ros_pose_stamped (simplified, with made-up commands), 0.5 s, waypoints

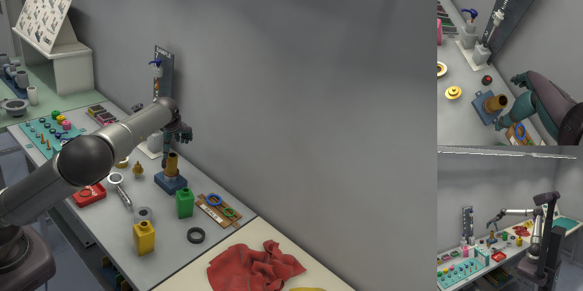R 614 -83 170, 1 0 -100, 96 28 1, 96, tips 15 -12 123, 21 105 124, 4 106 126, -12 105 122, -28 102 104. Base. Camera -160 -702 857, 72 41 -55, 56 -82 13
pose: {position: {x: 0.6143, y: -0.0830, z: 0.1698}, orientation: {x: 0.599, y: 0.800, z: 0.006, w: 0.004}}
gripper: {position: 0.0960}
thumb: {thumb_x: 0.0149, thumb_y: -0.0123, thumb_z: 0.1230}
index: {index_x: 0.0210, index_y: 0.1051, index_z: 0.1244}
middle: {middle_x: 0.0042, middle_y: 0.1060, middle_z: 0.1256}
ring: {ring_x: -0.0124, ring_y: 0.1055, ring_z: 0.1221}
little: {little_x: -0.0279, little_y: 0.1018, little_z: 0.1037}
base: {forward: 0.0000, left: 0.0000, turn_left: 0.000}

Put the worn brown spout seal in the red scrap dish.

pose: {position: {x: 0.6137, y: -0.0819, z: 0.1487}, orientation: {x: 0.599, y: 0.800, z: 0.006, w: 0.004}}
gripper: {position: 0.0751}
thumb: {thumb_x: 0.0151, thumb_y: 0.0072, thumb_z: 0.1260}
index: {index_x: 0.0209, index_y: 0.0904, index_z: 0.1266}
middle: {middle_x: 0.0043, middle_y: 0.0936, middle_z: 0.1256}
ring: {ring_x: -0.0124, ring_y: 0.0903, ring_z: 0.1213}
little: {little_x: -0.0278, little_y: 0.0921, little_z: 0.1088}
